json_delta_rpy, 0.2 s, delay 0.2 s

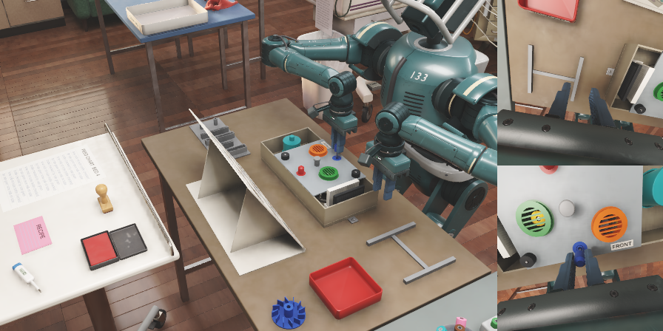R 285 -56 118, 1 0 -100, 0 -100 0, 16. L 351 233 178, 0 0 -100, 0 -100 0, 31. Base. Camera 1068 1013 1008, -34 -74 -59, -90 44 -4

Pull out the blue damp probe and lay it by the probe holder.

{"right": {"position": {"x": 25.2, "y": -37.1, "z": 6.2}, "rotation": {"roll": 0.0, "pitch": 0.4, "yaw": -2.6}, "grip": 0.00}}
